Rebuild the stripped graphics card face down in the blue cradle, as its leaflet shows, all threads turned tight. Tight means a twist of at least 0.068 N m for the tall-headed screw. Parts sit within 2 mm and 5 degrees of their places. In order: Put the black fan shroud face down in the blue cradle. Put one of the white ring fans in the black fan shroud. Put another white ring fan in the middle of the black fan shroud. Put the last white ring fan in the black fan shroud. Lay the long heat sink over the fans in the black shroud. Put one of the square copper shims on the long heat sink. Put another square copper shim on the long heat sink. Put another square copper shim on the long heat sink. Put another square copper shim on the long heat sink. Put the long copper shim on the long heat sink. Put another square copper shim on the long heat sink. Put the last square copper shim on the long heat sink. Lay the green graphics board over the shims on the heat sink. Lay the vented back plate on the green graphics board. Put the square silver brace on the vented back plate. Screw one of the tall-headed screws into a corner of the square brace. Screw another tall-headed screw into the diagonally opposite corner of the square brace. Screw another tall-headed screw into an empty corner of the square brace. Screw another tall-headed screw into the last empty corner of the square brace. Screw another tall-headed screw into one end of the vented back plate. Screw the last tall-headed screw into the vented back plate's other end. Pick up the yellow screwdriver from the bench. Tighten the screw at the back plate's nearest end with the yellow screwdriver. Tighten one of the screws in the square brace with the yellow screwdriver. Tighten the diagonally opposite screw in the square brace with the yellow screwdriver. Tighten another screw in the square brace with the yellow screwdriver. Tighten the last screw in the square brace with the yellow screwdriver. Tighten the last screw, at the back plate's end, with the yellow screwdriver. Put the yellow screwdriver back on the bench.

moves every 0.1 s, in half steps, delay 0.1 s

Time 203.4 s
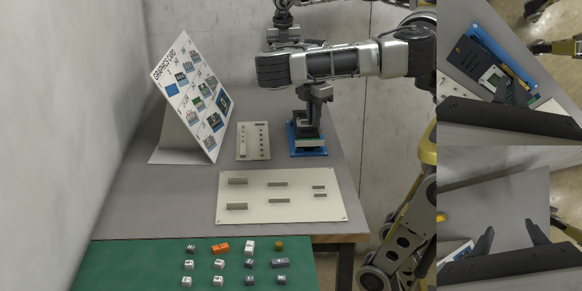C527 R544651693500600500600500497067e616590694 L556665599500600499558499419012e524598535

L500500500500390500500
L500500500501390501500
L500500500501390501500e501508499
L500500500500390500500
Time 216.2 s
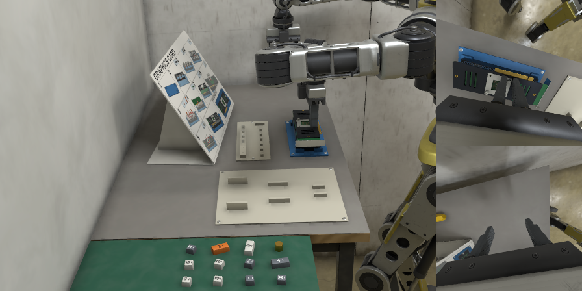C527 R544651693500600500600500497067e616590694 L556665599500600500511500401013e524597535

L500500500500392500500
L500500500500390500500
L500500500500390500500e501504501
L500500500500392500500
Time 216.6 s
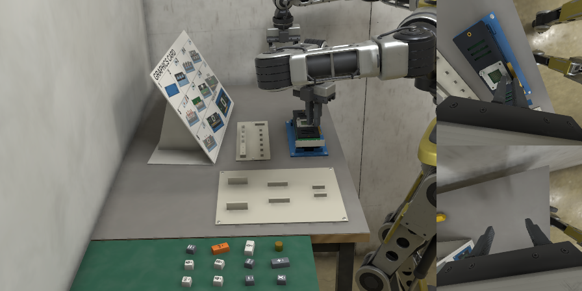C527 R544651693500600500600500497067e616590694 L556665599501600500581499441013e524599535

L500500500500392500500
L500500500499390501500
L500500500499390501500
L500500500500392500500
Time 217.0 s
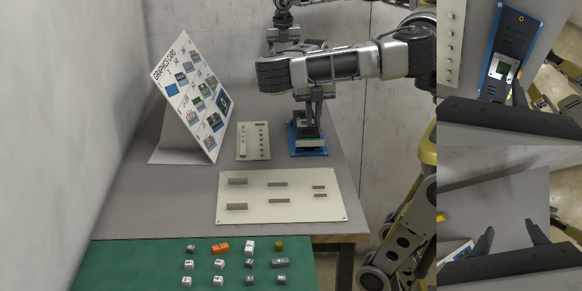C527 R544651693500600500600500497067e616590694 L556665599500600499598500519013e525601535

L500500500500392500500
L500500500500390500500e501504501
L500500500500390500500
L500500500500392500500
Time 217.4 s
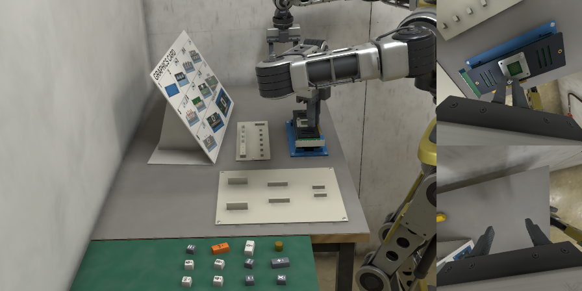C527 R544651693500600500600500497067e616590694 L556665599501600500553500585013e525603534

L500502500500392500500
L500500500499390501500
L500500500499390501500
L500500500500398500500
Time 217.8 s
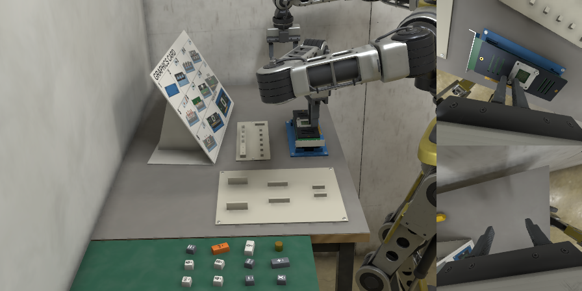C527 R544651693500600500600500497067e616590694 L556665599500600500474501596013e525606534

L500500500500438500500
L500500500500478500500
hold
hold
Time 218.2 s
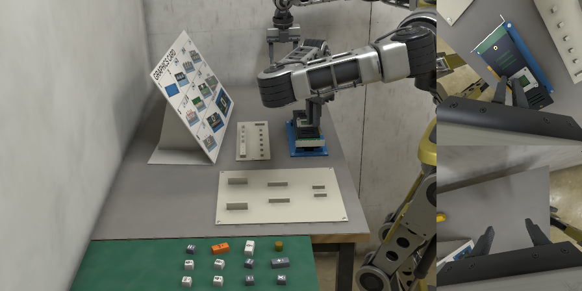C527 R544651693500600500600500497067e616590694 L556665599500600500439501580013e526608533

L500500500500546500487e497486503
L500500500500592500500
L501500501500608500500
L500500500500610500500
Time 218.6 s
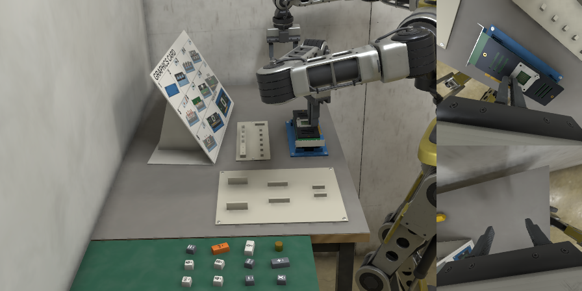C527 R544651693500600500600500497067e616590694 L556665599500600500469501595007e525606534

L500500500500610500500
L500500500500608500500
L500500500500608500500e498484504
L500500500500610500500
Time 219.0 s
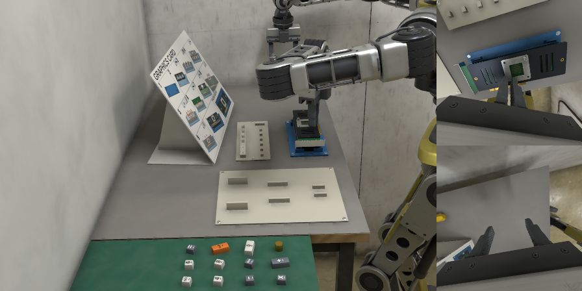C527 R544651693500600500600500497067e616590694 L556665599500600499557500582007e525604534

L500500500500610500500
L500500500500610500500
L500500500500610500500
L500500500500608500500e499486501
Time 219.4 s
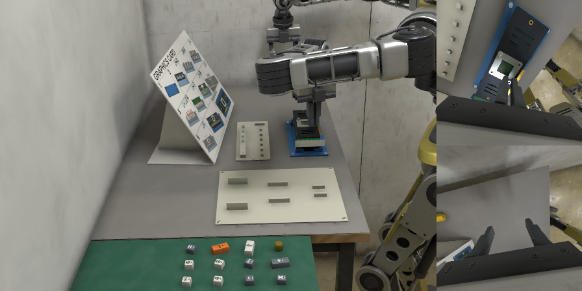C527 R544651693500600500600500497067e616590694 L556665599500600500599500513007e525601535

L500500500499608499500
L500500500499610499500
L500500500500610500500
L500500500500608500500
